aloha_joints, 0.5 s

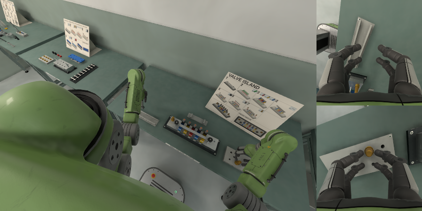R joints 17 -6 49 58 122 145 30, 453 -309 47, -17 5 -98, 26 96 0, 24, tips 18 -20 147, 18 20 147, -18 20 146, -18 -20 146. L joints 28 -10 59 61 125 141 -62, 454 393 101, 0 0 -100, 93 36 0, 38, tips 18 27 147, 18 -27 147, -18 -27 147, -18 27 147. Torso joints 798. Base. Camera 95 38 783, 49 30 -82, 52 -86 0
[0.483, -0.181, 1.036, 1.059, 2.183, 2.462, -1.076, 0.30, 0.018, 0.027, 0.147, 0.018, -0.027, 0.147, -0.018, -0.027, 0.147, -0.018, 0.027, 0.147, 0.291, -0.101, 0.863, 1.010, 2.126, 2.537, 0.532, 0.19, 0.018, -0.020, 0.147, 0.018, 0.020, 0.147, -0.018, 0.020, 0.146, -0.018, -0.020, 0.146, 0.798, 0.000, 0.000, 0.000]

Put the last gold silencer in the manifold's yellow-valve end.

[0.482, -0.180, 1.035, 1.058, 2.183, 2.462, -1.075, 0.30, 0.018, 0.027, 0.147, 0.018, -0.027, 0.147, -0.018, -0.027, 0.147, -0.018, 0.026, 0.147, 0.290, -0.104, 0.866, 1.012, 2.125, 2.538, 0.531, 0.09, 0.018, -0.015, 0.147, 0.018, 0.014, 0.147, -0.018, 0.012, 0.147, -0.018, -0.012, 0.146, 0.798, 0.000, 0.000, 0.000]
